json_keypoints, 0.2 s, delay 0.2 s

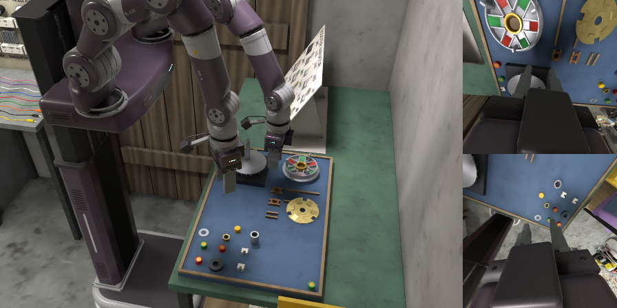R 389 -250 1054, 0 -1 -100, 58 -81 1, 40. L 485 -32 953, -1 1 -100, -8 -100 -1, 34. Base. Camera 601 -1057 1849, -18 74 -65, 98 22 -2
{"right": {"points": [389.0, -249.1, 1173.6, 371.8, -225.4, 1053.4, 406.6, -274.1, 1053.7]}, "left": {"points": [485.9, -32.7, 1073.4, 482.9, -58.2, 953.2, 487.1, -4.8, 953.7]}, "base": [0.0, 0.0, 0.000]}

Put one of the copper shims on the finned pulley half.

{"right": {"points": [389.1, -249.6, 1173.4, 371.9, -225.7, 1053.3, 406.7, -274.5, 1053.6]}, "left": {"points": [500.1, -74.9, 1044.8, 500.4, -101.6, 924.7, 500.1, -48.0, 924.8]}}
